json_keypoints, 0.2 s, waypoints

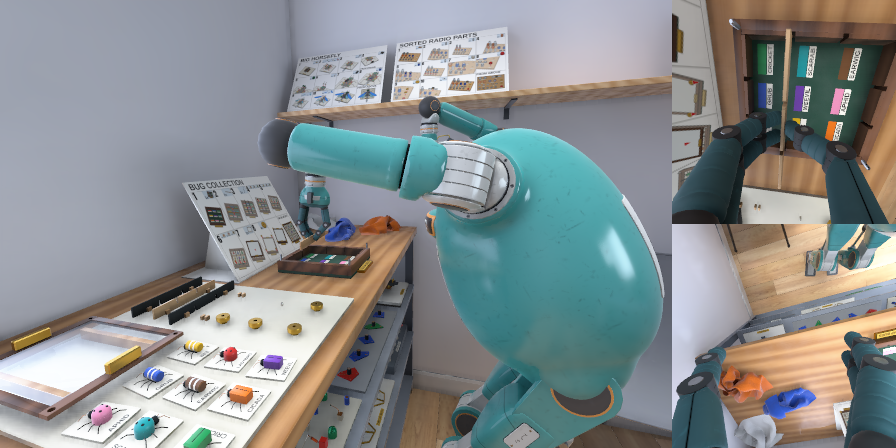R 291 -359 246, 0 0 -100, 0 100 0, 126, tips 0 -75 146, 12 74 147, -12 74 147. L 519 31 95, 10 -1 -99, -97 -20 -10, 0, tips 0 8 145, 12 -8 146, -12 -8 146. Base. Camera -43 822 299, 51 -84 -17, -86 -52 -3
{"right": {"points": [291.0, -358.9, 365.7, 291.0, -431.8, 245.6, 291.3, -285.7, 245.8], "thumb": [0.0, -74.9, 145.6], "index": [11.5, 73.6, 146.7], "middle": [-11.5, 73.6, 146.7]}, "left": {"points": [506.4, 31.9, 214.7, 508.8, 28.6, 94.3, 528.3, 32.7, 96.2], "thumb": [0.0, 7.7, 145.2], "index": [11.5, -8.3, 146.4], "middle": [-11.5, -8.4, 146.4]}, "base": [0.0, 0.0, 0.000]}

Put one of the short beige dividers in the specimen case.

{"right": {"points": [291.0, -358.5, 365.4, 290.9, -431.4, 245.3, 291.3, -285.3, 245.5]}, "left": {"points": [508.2, 15.0, 192.8, 508.9, 14.3, 72.4, 528.4, 18.3, 74.2], "thumb": [0.0, -3.7, 139.4], "index": [11.5, 1.0, 142.7], "middle": [-11.5, 1.0, 142.7]}, "base": [0.3, -0.3, 0.000]}
